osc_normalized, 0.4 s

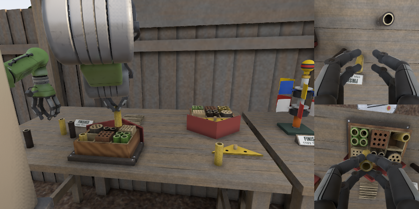R 431 -155 185, -1 -1 -100, 9 100 -1, 2, tips 19 -10 146, 18 8 147, -18 8 147, -18 -7 147. L 559 180 117, 0 0 -100, 22 98 0, 22, tips 18 19 147, 18 -19 147, -18 -19 146, -18 19 147. Base. Camera -292 -278 404, 96 -5 -29, -6 -100 -2

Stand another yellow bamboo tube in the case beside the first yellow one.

[-0.176, 0.501, 0.000, -0.004, -0.005, -0.139, 1.00, 0.000, 0.000, 0.000, 0.000, 0.000, 0.000, 0.000, 0.000, 0.000, 0.000, 0.000, 0.000, 0.000, 0.000, 0.000, 0.000, 0.000, 0.000, 0.65, 0.000, 0.000, 0.000, 0.000, 0.000, 0.000, 0.000, 0.000, 0.000, 0.000, 0.000, 0.000, 0.000, 0.000, 0.000]
